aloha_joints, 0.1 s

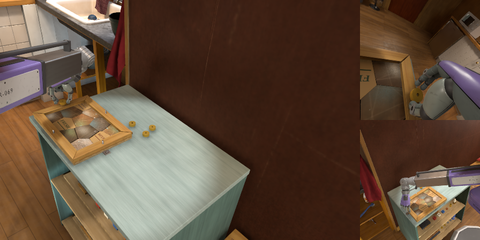R joints -51 77 219 36 -86 -109, 372 566 50, 1 0 -100, -90 43 -1, 33, tips 15 23 122, 24 71 123, 6 72 123, -9 32 78, -18 32 70. Torso joints 696. Base. Camera 252 -518 719, 46 67 -58, 86 -50 10
[-0.893, 1.335, 0.219, 0.622, -1.510, -1.897, 0.36, 0.015, 0.023, 0.122, 0.024, 0.071, 0.123, 0.006, 0.072, 0.123, -0.009, 0.032, 0.078, -0.018, 0.032, 0.070, 0.696, 0.000, 0.000, 0.000]

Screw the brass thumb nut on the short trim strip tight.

[-0.943, 1.351, 0.271, 0.469, -1.799, -2.316, 0.35, 0.015, 0.024, 0.121, 0.024, 0.072, 0.123, 0.006, 0.072, 0.123, -0.009, 0.031, 0.077, -0.017, 0.032, 0.070, 0.696, 0.000, 0.000, 0.000]
